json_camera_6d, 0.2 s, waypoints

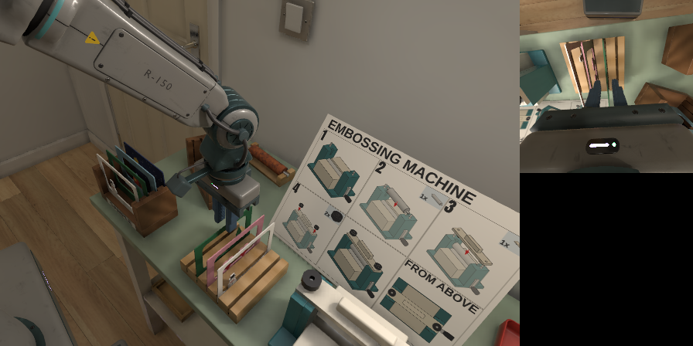R -64 88 593, -8 74 67, -74 -50 45, 20. Camera 608, 8 -74 -66
{"arm": {"position": [-0.064, 0.088, 0.593], "rotation": [-0.670, 0.458, -0.585, -0.738, -0.498, 0.455], "gripper": 0.020}}

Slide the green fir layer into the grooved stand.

{"arm": {"position": [-0.065, 0.101, 0.607], "rotation": [-0.673, 0.455, -0.583, -0.735, -0.501, 0.458], "gripper": 0.020}}
